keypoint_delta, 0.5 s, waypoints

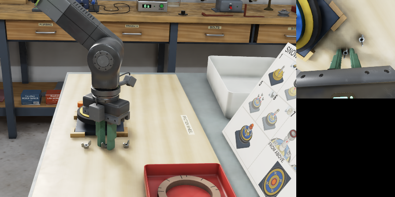R -88 474 881, 0 100 0, 83 0 -55, 20. Base. Camera 500, 1 37 93, 100 -4 0

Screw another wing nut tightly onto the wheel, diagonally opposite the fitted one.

R500500500516500489483500511 B500500500
